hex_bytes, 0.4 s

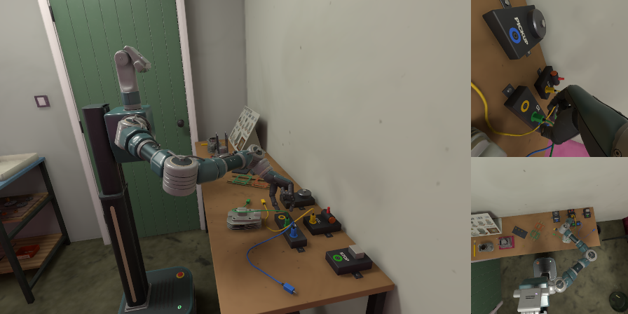R 154 498 796, 1 75 -66, 99 7 10, 20, tips 15 23 124, 15 71 126, 6 45 70, -10 40 63, -22 40 56. Base. Camera 581, -2 35 94, 100 5 0

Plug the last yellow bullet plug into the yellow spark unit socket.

94077B6EC7CEB88809CBC8008008008008008008037FA8128007F980E8067F681E800800800
